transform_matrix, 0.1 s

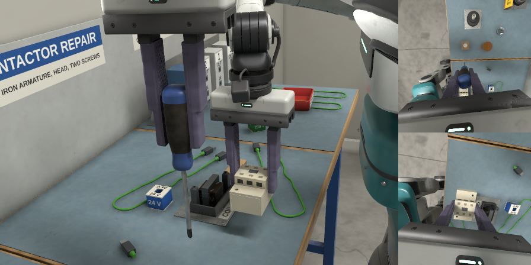R 320 98 100, 0 -1 -100, 99 -17 0, 56. L 368 318 287, 1 0 -100, 100 -5 1, 29. Base. Camera 218 734 478, 27 -88 -40, -96 -26 -7
right matrix: 0.170 0.985 0.002 0.320 0.985 -0.170 -0.006 0.098 -0.006 0.003 -1.000 0.100; gripper: 0.056
left matrix: 0.051 0.999 0.005 0.368 0.999 -0.051 -0.001 0.318 0.000 0.006 -1.000 0.287; gripper: 0.029
base: 0.000 0.000 0.000

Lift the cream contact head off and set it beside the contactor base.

right matrix: 0.170 0.985 -0.003 0.314 0.985 -0.170 0.000 0.102 0.000 -0.003 -1.000 0.061; gripper: 0.046
left matrix: 0.051 0.999 0.006 0.368 0.999 -0.051 -0.001 0.318 -0.001 0.006 -1.000 0.288; gripper: 0.000
